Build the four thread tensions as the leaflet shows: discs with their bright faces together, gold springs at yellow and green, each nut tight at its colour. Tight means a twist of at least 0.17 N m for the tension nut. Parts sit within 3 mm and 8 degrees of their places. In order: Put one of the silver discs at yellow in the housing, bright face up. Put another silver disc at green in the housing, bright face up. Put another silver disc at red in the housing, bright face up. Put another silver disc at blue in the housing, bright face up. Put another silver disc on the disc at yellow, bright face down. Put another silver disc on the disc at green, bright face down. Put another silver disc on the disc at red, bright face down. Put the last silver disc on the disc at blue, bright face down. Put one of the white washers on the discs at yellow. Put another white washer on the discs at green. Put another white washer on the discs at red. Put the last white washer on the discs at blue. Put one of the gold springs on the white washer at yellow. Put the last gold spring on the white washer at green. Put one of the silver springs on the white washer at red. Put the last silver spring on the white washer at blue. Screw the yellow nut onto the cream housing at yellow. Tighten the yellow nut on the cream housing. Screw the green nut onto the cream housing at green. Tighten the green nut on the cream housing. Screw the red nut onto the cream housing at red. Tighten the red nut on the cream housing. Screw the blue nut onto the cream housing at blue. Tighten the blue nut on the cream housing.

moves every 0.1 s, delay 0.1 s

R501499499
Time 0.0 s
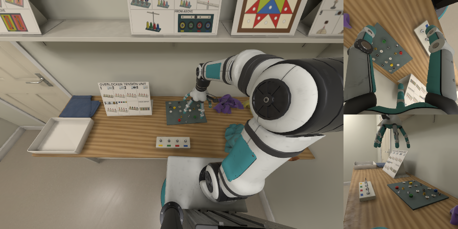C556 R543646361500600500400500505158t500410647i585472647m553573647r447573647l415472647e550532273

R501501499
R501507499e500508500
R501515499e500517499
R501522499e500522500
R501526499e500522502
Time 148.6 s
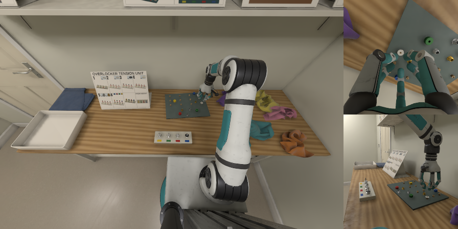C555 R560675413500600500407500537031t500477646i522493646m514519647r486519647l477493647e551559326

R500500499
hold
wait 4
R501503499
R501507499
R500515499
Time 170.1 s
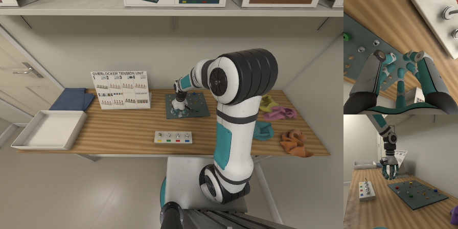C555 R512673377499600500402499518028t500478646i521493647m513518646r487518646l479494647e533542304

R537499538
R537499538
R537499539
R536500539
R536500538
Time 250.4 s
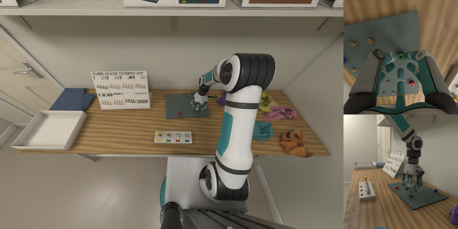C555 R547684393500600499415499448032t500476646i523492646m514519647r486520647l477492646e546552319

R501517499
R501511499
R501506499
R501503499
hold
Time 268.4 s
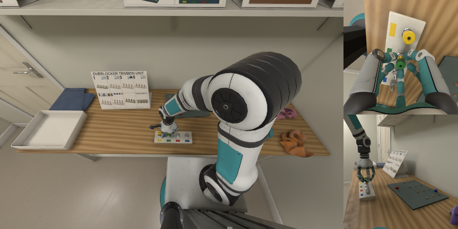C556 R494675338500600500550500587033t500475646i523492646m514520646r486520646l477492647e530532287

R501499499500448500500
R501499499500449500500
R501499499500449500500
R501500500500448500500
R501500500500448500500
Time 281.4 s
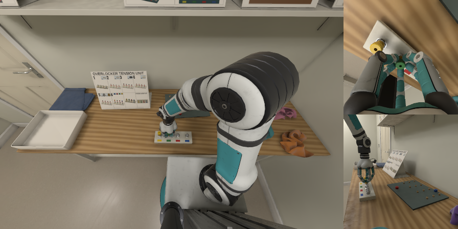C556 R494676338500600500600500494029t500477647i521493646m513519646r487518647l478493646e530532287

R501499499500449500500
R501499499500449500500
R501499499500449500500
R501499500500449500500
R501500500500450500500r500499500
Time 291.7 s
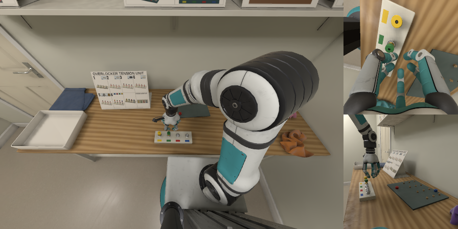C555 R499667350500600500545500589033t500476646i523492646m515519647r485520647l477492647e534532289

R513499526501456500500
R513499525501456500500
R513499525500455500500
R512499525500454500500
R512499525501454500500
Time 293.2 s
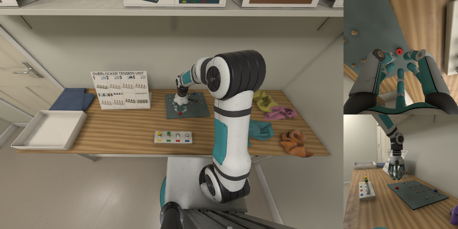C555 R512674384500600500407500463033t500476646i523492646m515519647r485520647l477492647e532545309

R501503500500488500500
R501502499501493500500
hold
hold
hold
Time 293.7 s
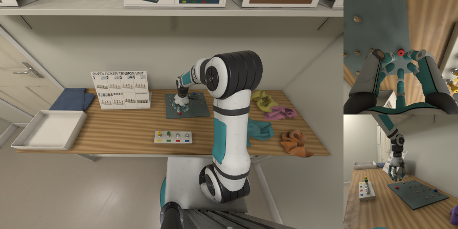C555 R512675384500600500415500448033t500476646i523492646m515519647r485520647l477492647e531546310

hold
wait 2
R501503499
R501508499
R501516499
R501521499
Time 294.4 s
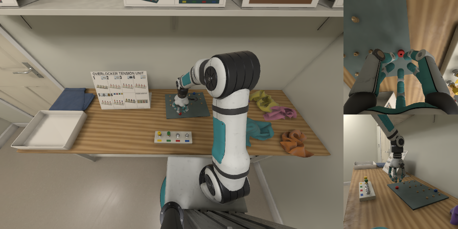C555 R512679384500600500415500448033t500476646i523492646m515519647r485520647l477492647e531547312

R501523498
R501522499
R501518499
R501512499
R501506499
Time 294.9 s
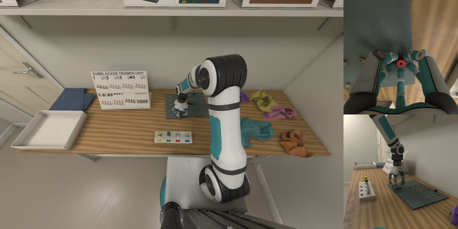C555 R512690384500600500415500448033t500476646i523492646m515519647r485520647l477492647e529552318

hold
R501500499
Rt500501500m498498500r501499500l502501500
Rt500505500i496502501m496496500r503496500l505502500
Rm496495500
Rt500505500i496502500m496495499r503496500l505502500
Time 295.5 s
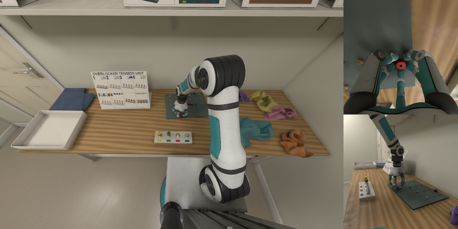C555 R512691384500600500415500448026t500479646i521493647m512517647r487517647l481494647e529552318

Rt500505500i494502499m496495499r503496500l505502500
Rt500505500i494502500m497495500r503496500l505502500
Rt500499500m500499500r503496500l500500499
Rt500502498i497501498m497496497r502497498l505501497
Rt500507496i492502494m494492494r506492494l511503494
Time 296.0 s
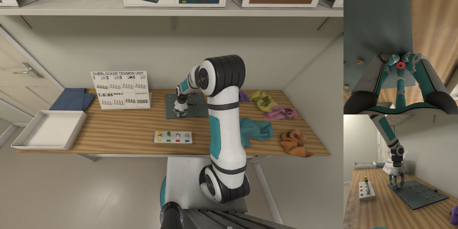C555 R512691384500600500415500448020t500482647i517495648m511514648r489514648l483494647e529552318

Rt500512494i487504491m491487491r509488491l516505491
Rt500512494i486505491m490487491r509488491l517506491
R501497499i486505492l516506491
R501495499
R501494499r509488492
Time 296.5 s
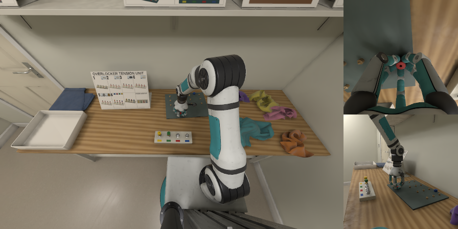C555 R512690384500600500415500448017t500484646i516495646m510513647r490514646l484495647e529552318

R501492499
R501491499
R500491499
hold
R501498499
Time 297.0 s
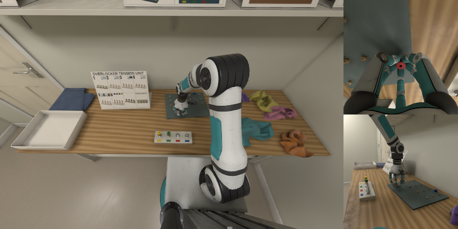C555 R512687384500600501415500448017t500484646i516495646m510513647r490514646l484495647e530550316

hold
hold
R501494499500498500500
R501488499500496500500
R500479497500492501500
R500472494500489501500
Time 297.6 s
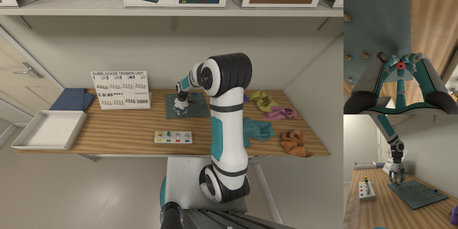C555 R512682384500600500418500442017t500484646i516495646m510513647r490514646l484495647e531548313

R499469486500486500500
R498471476500484500500
R497481465500483500500
R495491456499482500500
R494497450499481500500
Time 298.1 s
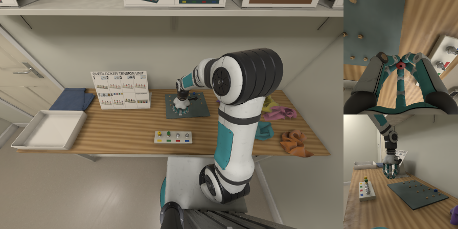C555 R510670366500600500442500418017t500484646i516495646m510513647r490514646l484495647e533538297

R494499448500481500500
R495500448500482500500
R495500449499483500500
R495501456499485500500
R496503465499488500500
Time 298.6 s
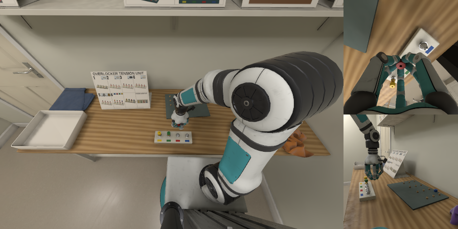C556 R511668344500600500468500405017t500484646i516495646m510513647r490514646l484495647e539529282

R498505477499492500500
R500506486500495501500
R500505493500497501500
hold
R501501500
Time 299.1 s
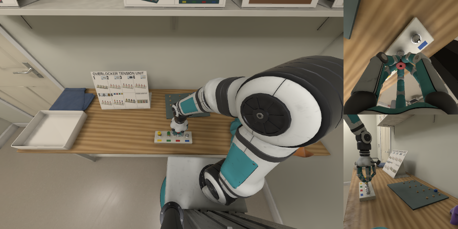C555 R510670337500600500477500403017t500484646i516495646m510513647r490514646l484495647e539529280

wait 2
Rt500510495i487504493m489488491
hold
R501501499
R501503499
R501504500
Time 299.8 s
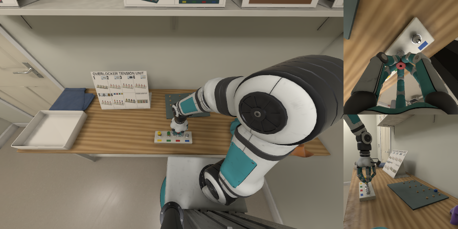C555 R510671337500600500477500403017t500484646i516495646m510514647r490514646l484495647e539529281

R501505500
R501504500
R501503499
hold
R501501499
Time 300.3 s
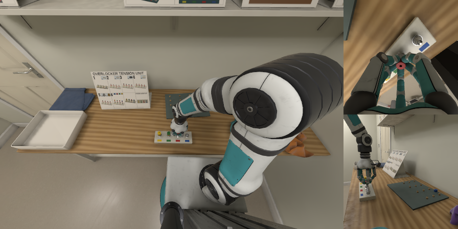C556 R510674337500600500477500403017t500484646i516495646m510514647r490514646l484495647e538529283

R501502499
R501502499
R501502500
R501502500
hold
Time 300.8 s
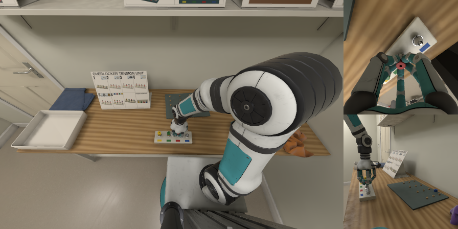C555 R510675337500600500477500403017t500484646i516495646m510514647r490514646l484495647e537530284

R501501499
hold
hold
R501501499500522500500
R501501499500544500500
R501501499500551500500
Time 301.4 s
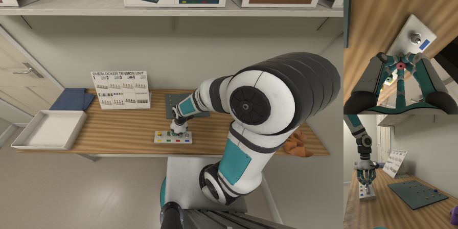C555 R510675337500600500447500415017t500484646i516495646m510514647r490514646l484495647e537530284

R501501499500552500500
R501501500500552500500
R501501500500552500500
R501501499500552500500
R501501500500552500500
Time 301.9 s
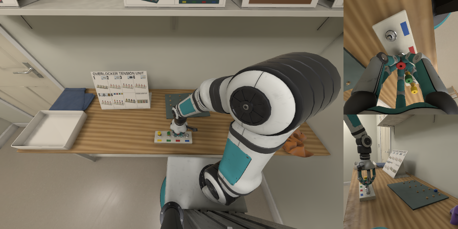C555 R510675337500600501400500496017t500484646i516495646m510514647r490514646l484495647e537530284

R501501500499552500500
R501501500500552501500
R501501500500552500500
R501501500500552500500
R501501500500552500500
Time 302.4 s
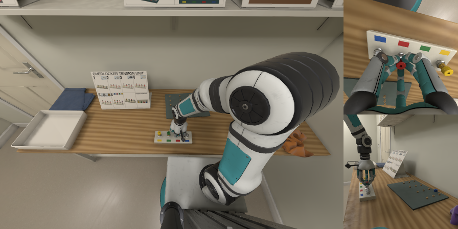C555 R510675338500600500441500581017t500484646i516495646m510514647r490514646l484495647e537530284

R501501500500553500500
R501501500500552500500
R501501500500552501500i487505493r508487492
R501501500500552501500
R501501500500552500500
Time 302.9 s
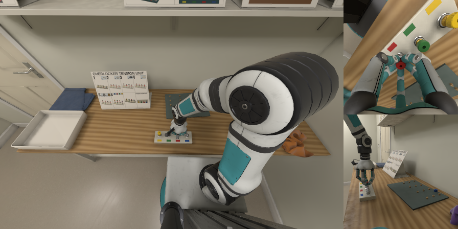C555 R510675337500600500535500594017t500484646i516495646m510514646r490513646l484495647e537530284

R501501500500552500500
R501501500500552500500
R501501500500552500500
R501501500500552500500
R501501500500553500500
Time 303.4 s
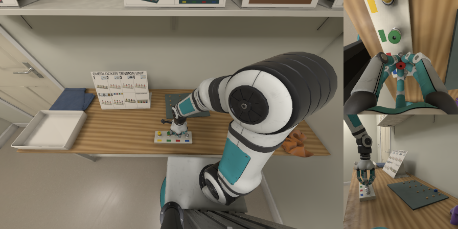C555 R510675337500600499597500523017t500484646i516495646m510514646r490513646l484495647e537530285

R501501500501553500500
R501501500501552500500
R501500500500552500500
R501501500500551500500t500509495i488504493m490489492r508489492l514505492
R501501500500536500500t500504498i495502497m495495497r504495497l506502497
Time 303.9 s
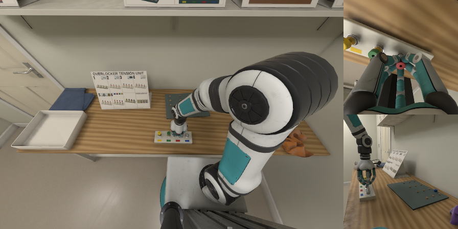C555 R510675338500600500573500431017t500484646i516495646m510514646r490514646l484495647e537530285

Rt500499500i501500500m501500500r500499500l500499500
R501501499500501500500r499500500
R501501499500497500500t500499500m500501500r499500500l499500500
R501501500500482500500t500499500i501500500m500501500r499501500
R501500500500462500500t500498500i502499500m501502500r499502500l498500500
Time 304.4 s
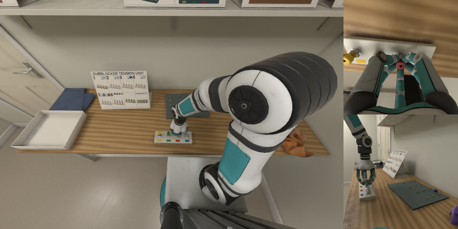C555 R510676337500600500573500431022t500482646i518495646m511515647r488515647l482494647e536530285

R501499499500451500500t500494500i506498500m504505499r497505499l494498499
R501499499500449500500i505498500l494498499
R501499499500448500500m502503500r498503500
R501499499500448501500l498499500
R501499499500449501500
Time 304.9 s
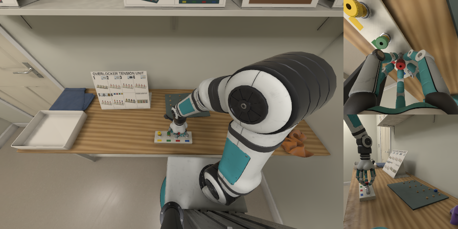C556 R510676337500600500598500521033t500476646i523493646m514520647r485519646l476492646e537530284

R501499500500449500500
R501499500500448500500
R501500499500448500500
R501500499500449500500
R501499500500449500500
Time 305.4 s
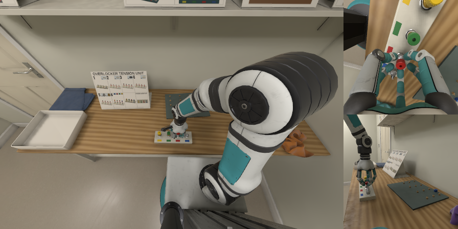C556 R510676337500600500528500596033t500476646i523493646m514520647r485520647l477492646e537530284

R501499500500449500500
R501499499500449500500
R501499499500448500500
R501499499500448500500
R501499500500449500500
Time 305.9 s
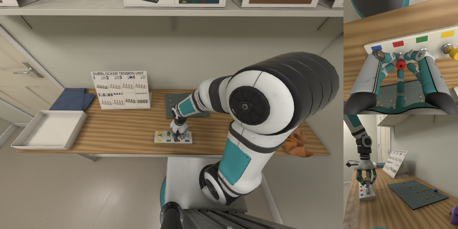C555 R510675337500600500435500576033t500476646i523493646m514520647r485520647l477492646e537530284

R501499500500449500500
R501499499500449500500
R501500499500448500500
R500500499500448500500
R500499500500449500500
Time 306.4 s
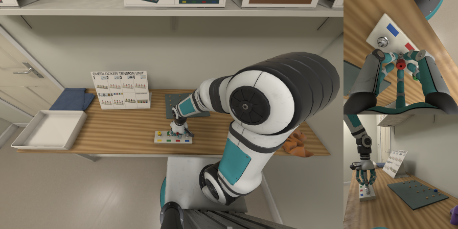C555 R510675337500600500400500498033t500476646i523493646m514520647r485520647l477492646e537530284

R501499500500449500500
R501499499500449500500
R501499499500448500500
R501499499500448500500
R501499499500449500500
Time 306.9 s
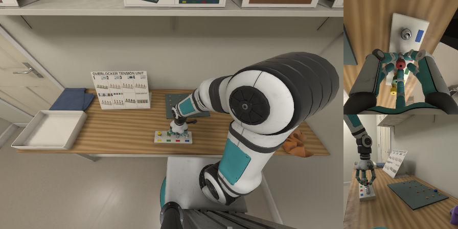C555 R510675337500600500455500411033t500476646i523493646m514520647r485520647l477492646e537530284

R501499499500449500500t500503500i498501500m498497500r502498500l502501500
R501499500500448500500t500505500i496501500m497496500r503496500l504502500
R501499500500457501500m497496500r503496500
R501500499500477501500t500505500i496501500m497495500r503496500l504501500
Rt500505500i496501500m497495500r503496500l504501500
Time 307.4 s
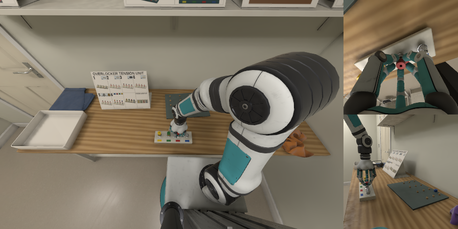C556 R510675337500600500522500403023t500481646i519494646m511516647r488516647l480494646e537530284

Rt500505500i496501500m497495500r503496500l504501500
Rt500499500i495502500m500499499r502498500l504501500
R501499499500508500500i499500500r501500499l505502500
R501500499500528500500t500506497i495502497m495493496r504494496l505502497
R501500500500545500500t500511495i490504493m491489493r507490493l509503494
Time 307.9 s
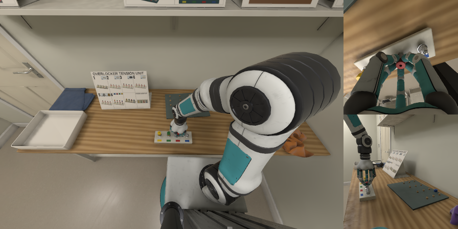C555 R510675337500600500504500400020t500482647i517494647m511514647r490515647l483495647e537530284

R501500500500552500500t500514493i484506490m488485490r510485490l515504490
R501499499500552500500t500512494i485506491
R501499499500552500500i486505492l514503492
R501499500500552500500
R501499500500552500500t500512494
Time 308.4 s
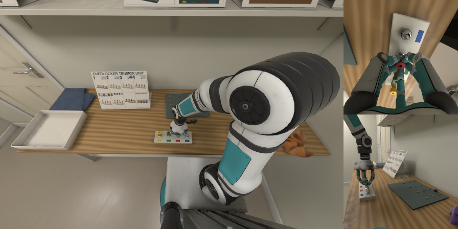C555 R506678335500600500419500441017t500483647i516494646m510513647r490514646l484496646e534533282

R501499499500552500500
R501499499500552500500
R501499500500552500500
R501499500500552500500
R501499499500552500500
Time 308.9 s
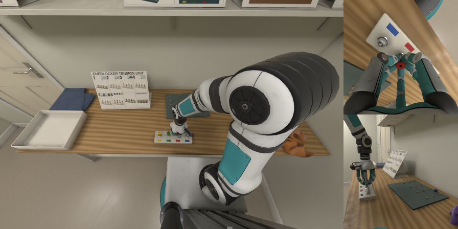C556 R510675337500600500411500545017t500483647i516494646m510513647r491514646l484496646e537530284

R501499499500552500500
R501499499500552500500
R501499499500552500500
R501499499500552500500
R501499499500552500500i487506493m489485490l513503493
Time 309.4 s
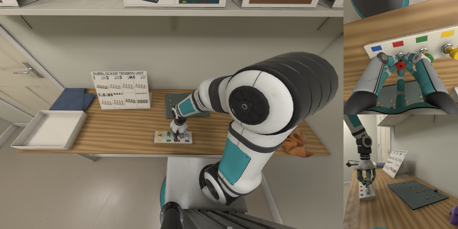C555 R506679335500600500479500598017t500483647i516494646m510513647r491514646l484496646e533533282

R501499499500551500500
R501499499500551500500
R501499499501552500500
R501499499501552500500
R501499499500552500500
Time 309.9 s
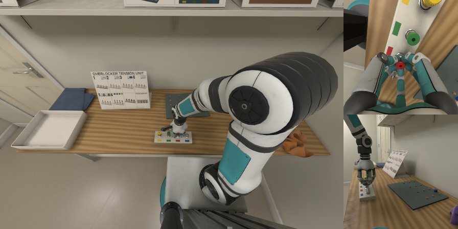C555 R506679335501600500570499572017t500483647i516494646m510513647r491514646l484496646e533533282

R501499499500552500500
R501499499500552500500
R501499499500552500500
R501499499500552500500
R501499499500552500500
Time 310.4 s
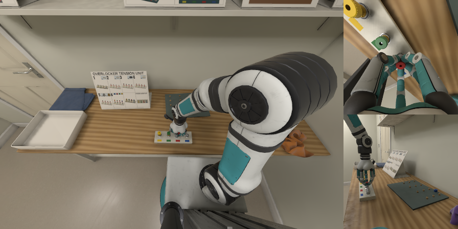C555 R506679335500600499598500481017t500483647i516494646m510513647r491514646l484495646e533533282

R501499499500552500500
R501499499500549500500t500511495i490504494m491487492r507489493l510502495
R501499499501531500500t500504498i496502498m496495497r503496498l504501498
Rt500499500i501500500m500501500r500501500l499500500
R500499499500500500500
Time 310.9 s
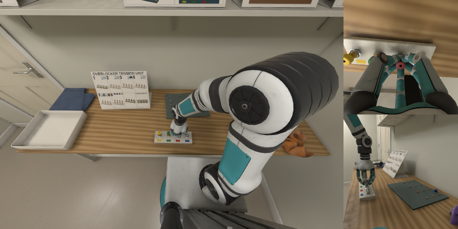C555 R506679335500600500565500424019t500482647i517494647m510514647r490514647l483495646e534533282

R501499500500495500500m500501500r500501500
R501500500500478500500t500499499i500500499m500500499r499500499l499500499
R501500499500459500500t500497499i502499499m502502499r498502499l498499499
R501499499500450500500t500493500i506498500m505506500r496505500l494498500
R501499500500448500500t500495500m504505499
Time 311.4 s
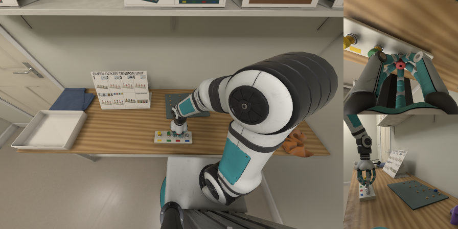C556 R510675337500600500594500466026t500478647i519493646m512517647r488517646l480494646e537530284

R501499500500448500500m502503500l496498501
R501499499500449500500r499501500l499499500
R501499499500449500500
R501499500500449500500i500501500
R501500500499449500500
